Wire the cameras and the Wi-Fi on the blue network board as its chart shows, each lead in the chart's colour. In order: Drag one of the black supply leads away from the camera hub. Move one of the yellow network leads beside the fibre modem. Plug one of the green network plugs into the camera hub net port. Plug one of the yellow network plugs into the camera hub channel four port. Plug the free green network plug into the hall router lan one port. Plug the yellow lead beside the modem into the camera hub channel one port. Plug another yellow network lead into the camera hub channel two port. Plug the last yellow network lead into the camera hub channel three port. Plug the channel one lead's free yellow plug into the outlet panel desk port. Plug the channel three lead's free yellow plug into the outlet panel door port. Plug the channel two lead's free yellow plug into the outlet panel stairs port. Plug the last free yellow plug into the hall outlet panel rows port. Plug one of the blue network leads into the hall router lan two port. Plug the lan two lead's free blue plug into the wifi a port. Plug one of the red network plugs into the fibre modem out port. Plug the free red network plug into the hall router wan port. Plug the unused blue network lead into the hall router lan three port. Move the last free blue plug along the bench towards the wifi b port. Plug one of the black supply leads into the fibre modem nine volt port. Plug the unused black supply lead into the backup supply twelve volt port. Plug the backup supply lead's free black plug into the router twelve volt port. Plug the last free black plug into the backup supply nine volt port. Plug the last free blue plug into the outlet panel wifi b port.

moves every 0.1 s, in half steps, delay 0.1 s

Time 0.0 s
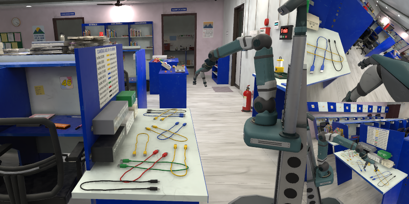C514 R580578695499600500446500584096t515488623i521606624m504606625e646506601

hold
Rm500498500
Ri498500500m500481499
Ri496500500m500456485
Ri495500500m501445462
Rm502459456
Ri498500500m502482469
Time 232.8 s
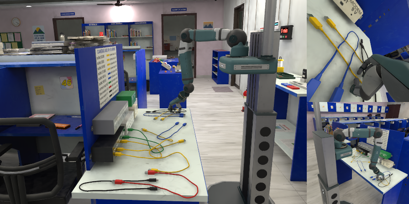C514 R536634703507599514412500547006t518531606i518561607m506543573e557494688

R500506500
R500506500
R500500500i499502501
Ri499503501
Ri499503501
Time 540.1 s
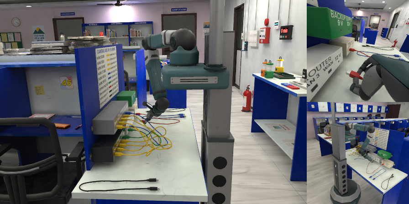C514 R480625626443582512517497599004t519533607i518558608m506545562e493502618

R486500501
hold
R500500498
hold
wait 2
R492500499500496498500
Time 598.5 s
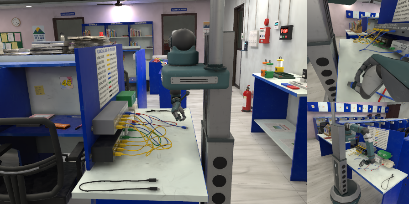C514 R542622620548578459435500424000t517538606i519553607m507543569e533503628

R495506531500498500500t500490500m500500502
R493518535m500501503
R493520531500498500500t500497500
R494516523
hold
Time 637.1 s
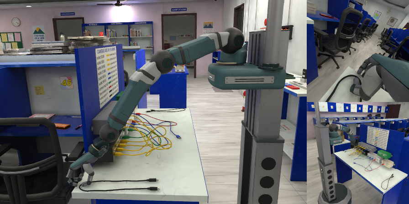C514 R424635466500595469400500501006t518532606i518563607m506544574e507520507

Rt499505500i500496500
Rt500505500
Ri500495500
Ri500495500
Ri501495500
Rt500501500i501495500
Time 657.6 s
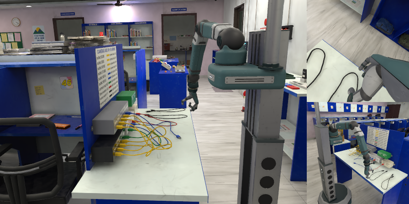C514 R555617681438575523577564498040t515509615i515585616m506544574e571485621

R484492498506488499500t502512491i502488491
R464484498514476499500i502489493
R431476495526456497500t501510495i501492497
R403470493538440494500t500501498i500498499
R383470491545430492500t500502499i500497499m500500498
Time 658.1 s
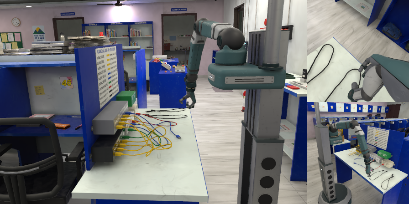C514 R545614681435574518576561524021t517522607i517571608m506544574e565481618

R373476492549426489500t500501500i500499500m500499500
R371498492553426487500m500500501
R377522492555430485500t500501500i500499500m500500501
R393550490555438485500t500499500i500500501
R413568490551448485500t500501500i500500501
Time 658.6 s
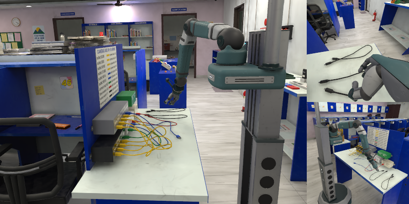C514 R517612679435575509548532582018t516523606i517570607m506544574e553484615

R437564492541462490500i500501500
R459546496529476493500t500501500
R480524498
R494510499506496499500
hold
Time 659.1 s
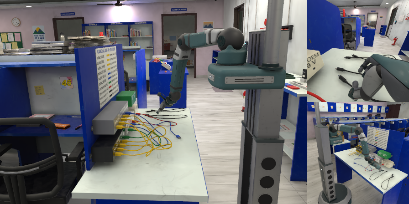C514 R502624678439578513522500598018t516524606i517570608m506544574e545503614

hold
hold
R488504503t500501500i500499500
R475506506498498500500t501503499i501497499m500500498
R457510508498496500500t500501500i500499500m499500500
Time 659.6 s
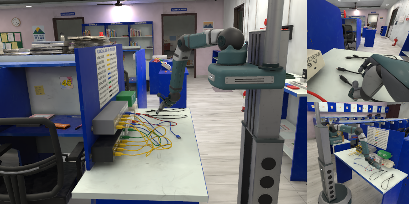C514 R500625679439578513521500598017t517525606i517569607m506544574e545505613

R445512511500494500500t500503499i500497499m500500499
R451518511500494500500t500499500i500499500m500500501
R467522507500496500500t500502499i500497499m500500499
R482528504t500499500i500500501m500500501
R494532501t500502500i500498500m500500499
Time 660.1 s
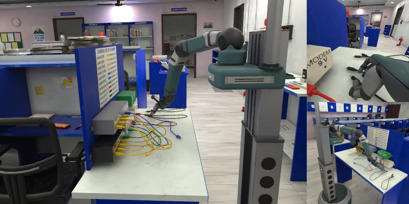C514 R490630681438578510516501599013t517527605i517567607m506544573e542514611

R500530500t501499501i500501501m500500501
R502522500m500500501
R502512500
hold
Rt499500500
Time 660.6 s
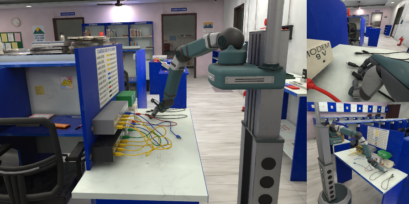C514 R490635681438578510516500599014t518526606i518567607m506544574e542519610

hold
Rt500505500i500496500
hold
Ri500495500
Ri500496500
Rt499502500i500496500
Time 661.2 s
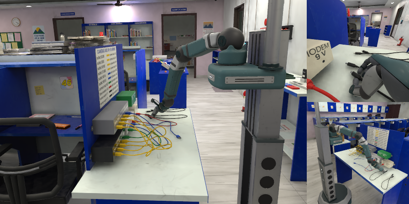C514 R490635681438578510516500599008t518531606i518563607m506544574e542519610

Ri500496501
Rt499503500i500496501
Rt499503500i500496500
Rt500499500i500499500
Rt500502498i500497498m500500499
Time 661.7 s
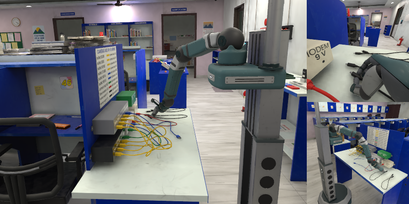C514 R490634681438578510516500599003t518533607i518559608m506544574e542519610

Rt500505497i501494497m500500497
Rt501508496i502492496
Rm500500497
Rt500508497i501492497m500500497
R498500498m500500497
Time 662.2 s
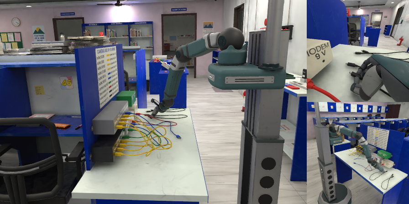C514 R490635681438578510516500599001t518534605i519557607m506544570e542519610

R498492498m500500497
R500482498t502508497i502491496m500500497
R500462500t502507497i502493496m500500497
R500450500t502504499i501495498m500500497
R498454500t501504499i500496498m500500497
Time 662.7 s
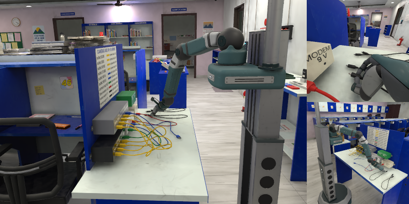C514 R490629681438578510516500599001t517535605i519557608m506544566e541511611

R498470500t501503499m500501498
R498484498
hold
hold
R500502500
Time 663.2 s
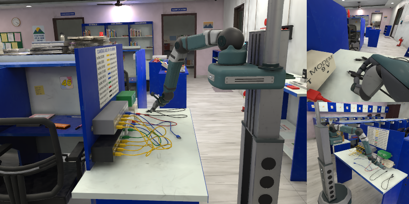C514 R490624681438578510516501599002t518534606i518557608m506545563e541507611

hold
R492504497498496496500
R481506494495492492500
R469510495495490490500
R464510498497490490500
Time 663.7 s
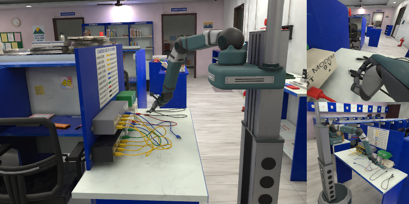C514 R487625680440580506513502599002t518534606i518557608m506545563e540508610

R468508497497492494500
R476504498
R488502499500498500500
hold
R500500500
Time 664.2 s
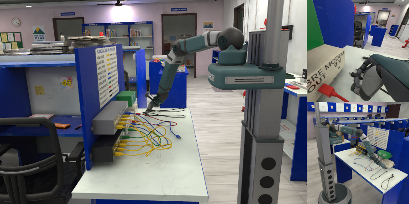C514 R481627679443582502508503600002t518534606i518557608m506545563e538511609

hold
hold
R492496501500498500500
R482494502502496500500
R472490505502494500500
R468490503502494500500
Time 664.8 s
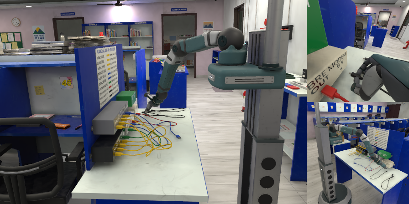C514 R479626680443582502507502600002t518534606i518557608m506545563e537511609

R472492503502496500500
R480496502502496500500
R486498501
R486500501
R490500501
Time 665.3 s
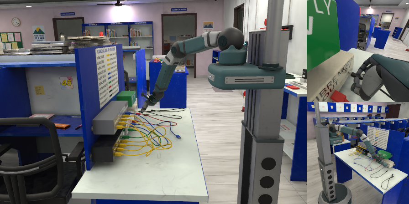C514 R473624680443582501503501600002t518534606i518557608m506545563e536513607

R492498501500500500500
Ri501495497
R496500500t501505499i501494497
Rt501506498i501493496
Rt502507498
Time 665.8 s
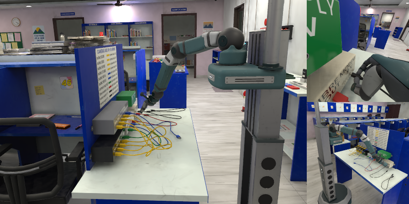C514 R472624681443582501503501600002t517534606i518557608m506545563e535514607

Rt502508497i502492495
Ri502491495
Rt502510495i502489493
R496500498t503516491i504483488
R494498499t503519490i504482487
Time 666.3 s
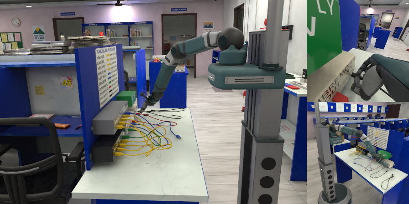C514 R472624680443582501503501600001t518535606i518557608m506545563e535514607

R490498499500498500500i504481487
R486498499
R482500500
R480498502i504480486
R480498502502496500500
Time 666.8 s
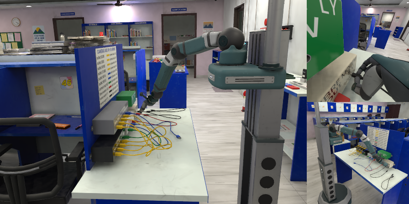C514 R471625681443582500503501600000t516536605i519557608m506545563e535515606

R480498500t504519489i504481487
R484498500
R486498499500498500500
hold
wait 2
R492498501
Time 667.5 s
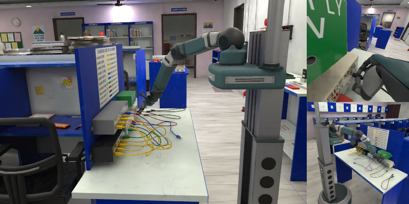C514 R469624681443582500502501600000t515536605i518558608m506545563e535516606

R498498500
R502498500500500500500
R504500498
R504500498
hold
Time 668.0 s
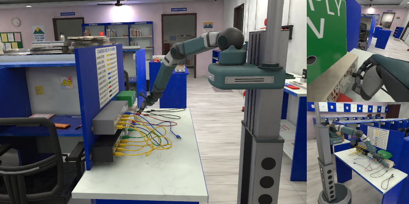C514 R470624681443582500502501600000t516536606i518558609m506545563e535515606

R502500498
R502500498500500500500
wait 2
Rt502510495i502489494
Rt499500500i500499500
Rt500498500i500502500
R500500498t500496500i500504500
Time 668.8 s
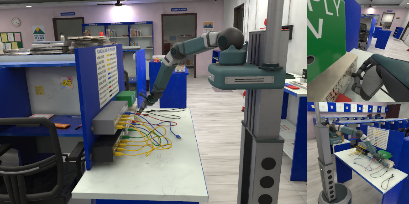C514 R470624681443582501502501600002t516534606i518559609m506545563e535515606

Rt500494500i499507499m500499503
R500500498t501494500i499506499m500499506
Rt501498500i499503499m500500506
Rm500500506
R502494500i500499500m500500505
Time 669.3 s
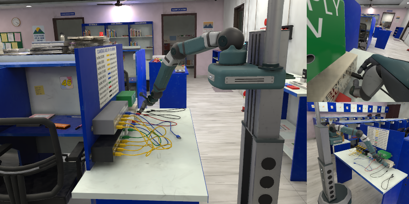C514 R470624680443582501502501600011t517529606i517565608m506544569e535514606

R506486499
R518474500500502500500m500500502
R530466499500504500500m500500502
R542462496500504500500m500500501
R550464493500506498500
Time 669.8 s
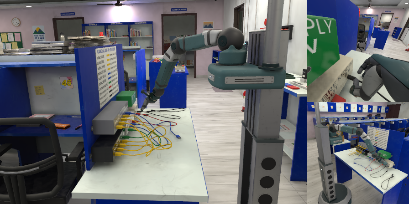C514 R476618680443582502505501600009t517530606i518564608m506544574e536504608

R548470495500506500500
R536480497500504500500
R520490498
R508496499
hold
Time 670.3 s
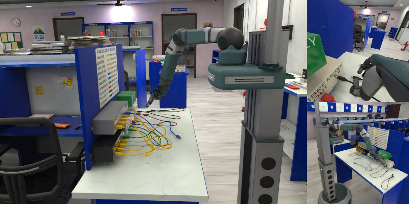C514 R484613679443582504508500600009t517530606i518564608m506544574e539496610

R500500500
hold
R508498503500500498500
R525494506500500496500
R550488513499502490500
R578480521501502486500
R603474530502502482500
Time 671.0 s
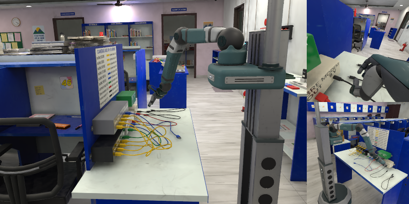C514 R491612681447585504509500600009t517530606i518564608m506544574e543492612

R618470533500500478500
R622470534498500476500
R626470534498502476500
R622472532496502478500
R616474531496500480500
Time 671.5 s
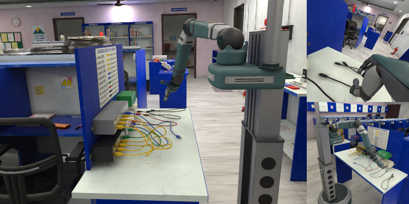C514 R522604689464593504509499600009t517530606i518564608m506544574e558480616

R595478527496500484500
R570484519497500488500
R541490512
R519494506
R506498501
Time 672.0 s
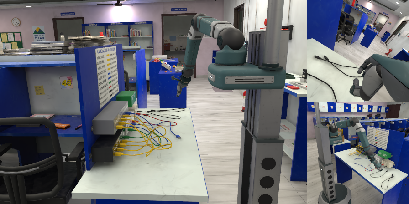C514 R540600694474597502510500600009t517530606i518564608m506544574e566476617

R502500500500500500500
hold
B504500500
B516500502
B532500503
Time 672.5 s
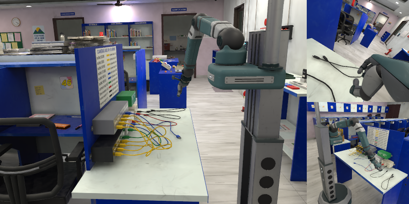C514 R539600694474597502510500600009t517530606i518564608m506544574e563476618

R494502501 B546500505
B553500506
B554500506
B548500505
B537500504
